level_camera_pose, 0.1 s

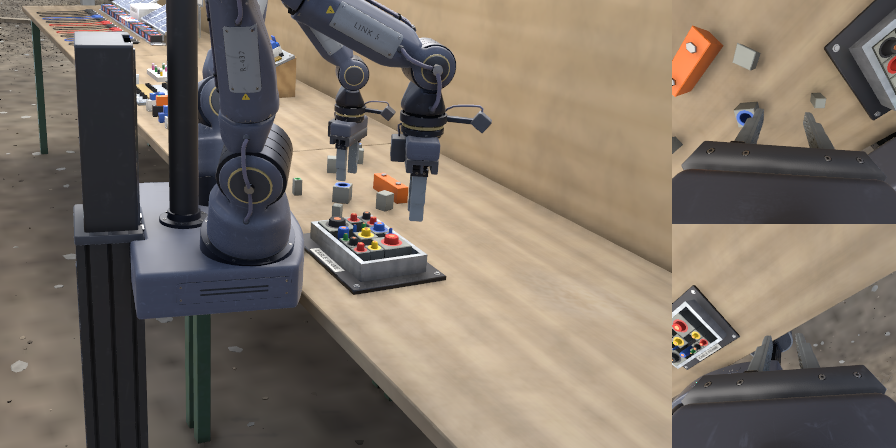R 145 451 1280, 0 100 0, -3 0 -100, 33. L 54 586 1890, 0 100 -1, -38 0 -92, 57. Base. Camera 1534, 2 35 94, 100 -5 0
R536613570500600500497500400033 L513647723500600499462500408057 B500500500

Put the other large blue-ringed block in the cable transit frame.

L513648735500600500472500404057
